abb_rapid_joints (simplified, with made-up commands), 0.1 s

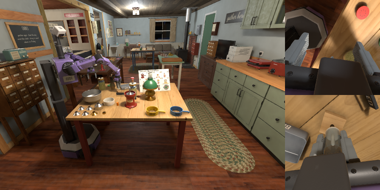R joints 110 16 31 73 -31 -60 112, 591 -195 87, 0 0 -100, -91 -41 0, 33. L joints 112 65 56 128 63 87 -78, 395 235 150, 1 0 -100, 92 -39 0, 94. Torso joints 763. Base. Camera -140 -1699 730, 54 72 -43, 79 -61 -2
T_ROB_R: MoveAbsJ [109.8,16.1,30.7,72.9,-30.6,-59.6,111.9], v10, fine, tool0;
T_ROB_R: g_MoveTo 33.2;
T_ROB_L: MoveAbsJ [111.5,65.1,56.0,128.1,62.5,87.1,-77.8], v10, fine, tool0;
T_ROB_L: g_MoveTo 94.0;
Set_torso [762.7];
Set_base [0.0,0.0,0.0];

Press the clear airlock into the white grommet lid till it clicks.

T_ROB_R: MoveAbsJ [119.0,16.0,32.3,80.7,-28.6,-63.7,111.9], v400, fine, tool0;
T_ROB_R: g_MoveTo 24.5;
T_ROB_L: MoveAbsJ [107.6,56.7,57.2,115.9,67.0,82.5,-87.2], v500, fine, tool0;
